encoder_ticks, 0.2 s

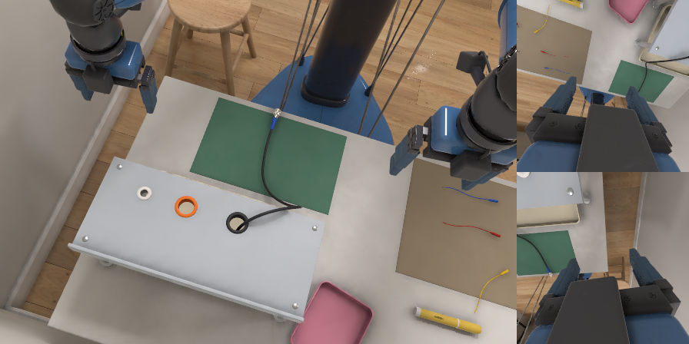R joints 29 17 86 0 -103 -29, 480 -442 983, 0 0 -100, 0 -100 0, 94. L joints -20 26 88 0 -115 20, 548 45 1077, 0 0 -100, 0 -100 0, 94. Torso joints 845. Camera 837 -203 1613, -40 1 -92, -18 98 9
2383,2242,3022,2048,880,1713,94,1820,2348,3054,2048,741,2276,94,845

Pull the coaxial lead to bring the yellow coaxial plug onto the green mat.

2383,2242,3021,2048,881,1713,94,1820,2349,3053,2048,742,2276,94,845
